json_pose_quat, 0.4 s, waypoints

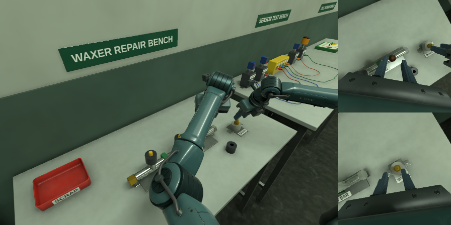R 543 -321 940, 41 -7 -91, -18 -98 0, 36. L 564 -125 1011, 38 -25 -89, -57 -82 -1, 36. Base. Camera 193 275 1419, 68 -42 -60, -53 -85 -1
{"right": {"position": [0.543, -0.321, 0.940], "rotation": [0.018, 0.973, -0.091, 0.210], "gripper": 0.036}, "left": {"position": [0.564, -0.125, 1.011], "rotation": [0.065, 0.927, -0.292, 0.226], "gripper": 0.036}, "base": [0.000, 0.000, 0.000]}

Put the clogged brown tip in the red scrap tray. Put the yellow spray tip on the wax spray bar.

{"right": {"position": [0.544, -0.321, 0.937], "rotation": [0.018, 0.973, -0.090, 0.210]}, "left": {"position": [0.565, -0.126, 1.007], "rotation": [0.066, 0.927, -0.292, 0.225]}}
